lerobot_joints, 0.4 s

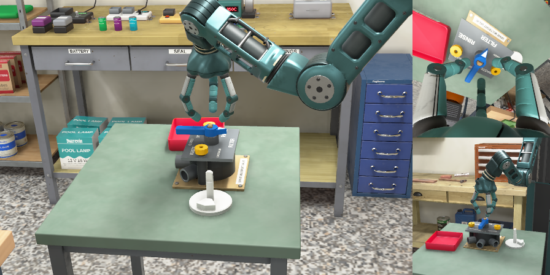R joints -8 26 96 -41 -106 -121, 524 -4 1013, 0 0 -100, -37 93 0, 47, tips 0 -32 153, 28 16 152, -27 16 152. Torso joints 789. Base. Camera -53 965 1485, 47 -77 -43, -86 -50 -4
{"j1.pos": -8.3, "j2.pos": 26.4, "j3.pos": 96.1, "j4.pos": -40.5, "j5.pos": -106.4, "j6.pos": -121.1, "grip.pos": 32, "thumb_x.pos": 0.0, "thumb_y.pos": -32.3, "thumb_z.pos": 152.8, "index_x.pos": 27.9, "index_y.pos": 16.1, "index_z.pos": 152.2, "middle_x.pos": -27.4, "middle_y.pos": 15.8, "middle_z.pos": 152.2, "t1.pos": 788.6, "forward.pos": 0.0, "left.pos": 0.0, "turn_left.pos": 0.0}

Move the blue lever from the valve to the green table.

{"j1.pos": -8.3, "j2.pos": 24.3, "j3.pos": 92.2, "j4.pos": -39.5, "j5.pos": -101.8, "j6.pos": -117.1, "grip.pos": 24, "thumb_x.pos": 0.0, "thumb_y.pos": -25.3, "thumb_z.pos": 152.2, "index_x.pos": 22.6, "index_y.pos": 13.4, "index_z.pos": 152.2, "middle_x.pos": -22.1, "middle_y.pos": 13.1, "middle_z.pos": 152.3, "t1.pos": 788.6, "forward.pos": 0.2, "left.pos": 0.0, "turn_left.pos": 0.0}
